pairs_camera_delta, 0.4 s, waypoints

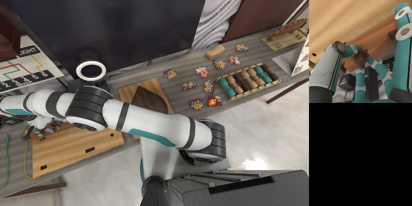R -512 111 736, 12 40 91, -36 -84 41, 14, tips 0 -15 146, 89 -29 145, 9 12 145, -9 12 145, -89 -29 145. Base. Camera 843, 0 -44 -90

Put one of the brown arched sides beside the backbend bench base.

position x=+0 y=+3 z=+8 grip=+8 thumb thumb_x=+0 thumb_y=+34 thumb_z=-28 index index_x=+0 index_y=+0 index_z=+0 middle middle_x=+7 middle_y=-24 middle_z=-11 ring ring_x=-6 ring_y=-24 ring_z=-11 little little_x=+0 little_y=+0 little_z=+0 | base forward=+0 left=+0 turn_left=+0.0
